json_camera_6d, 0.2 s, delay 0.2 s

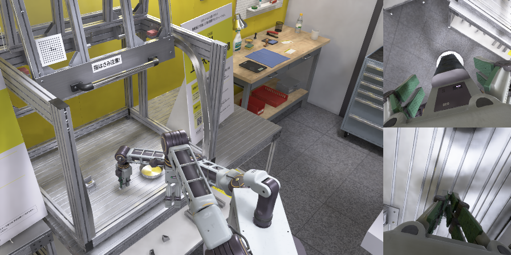R -389 329 2108, -8 80 60, 74 45 -50, 9. L -65 236 1285, -5 82 57, -2 -57 82, 112. Camera 1555, 5 -82 -57
{"right": {"position": [-0.389, 0.329, 2.108], "rotation": [0.668, -0.403, 0.626, 0.740, 0.446, -0.504], "gripper": 0.009}, "left": {"position": [-0.065, 0.236, 1.285], "rotation": [-0.999, -0.026, -0.046, -0.023, -0.571, 0.821], "gripper": 0.112}}

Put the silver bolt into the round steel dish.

{"right": {"position": [-0.388, 0.319, 2.100], "rotation": [0.669, -0.402, 0.625, 0.740, 0.443, -0.506], "gripper": 0.000}, "left": {"position": [-0.065, 0.236, 1.285], "rotation": [-0.999, -0.025, -0.046, -0.024, -0.570, 0.821], "gripper": 0.112}}
